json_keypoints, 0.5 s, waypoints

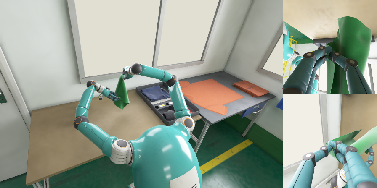R 609 -3 1188, 82 1 -57, -57 -1 -82, 0, tips 0 -1 144, 12 3 146, -12 3 148. L 577 61 1003, -22 -79 -58, 96 -27 0, 0, tips 0 4 145, 12 -3 147, -12 -3 147. Base. Camera -370 435 1727, 70 -45 -55, -49 -87 8
{"right": {"points": [510.3, -4.5, 1257.1, 614.3, -3.4, 1196.3, 602.8, -3.5, 1180.0], "thumb": [0.0, -1.0, 144.0], "index": [11.5, 3.4, 146.1], "middle": [-11.5, 3.2, 148.2]}, "left": {"points": [603.5, 155.8, 1071.9, 586.6, 58.7, 1002.7, 567.3, 64.1, 1002.8], "thumb": [0.0, 4.3, 145.3], "index": [11.5, -2.7, 146.5], "middle": [-11.5, -3.3, 147.3]}, "base": [0.0, 0.0, 0.000]}

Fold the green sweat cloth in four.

{"right": {"points": [497.8, -20.8, 1246.4, 600.7, -19.5, 1184.0, 588.9, -19.6, 1167.8], "thumb": [0.0, 19.4, 130.7], "index": [11.5, -13.6, 137.1], "middle": [-11.5, -18.4, 135.5]}, "left": {"points": [575.5, 170.7, 1095.3, 578.2, 77.9, 1018.7, 558.7, 81.4, 1016.3], "thumb": [0.0, -20.1, 130.2], "index": [11.5, 16.1, 136.4], "middle": [-11.5, 18.1, 135.8]}, "base": [0.0, 0.2, 0.000]}
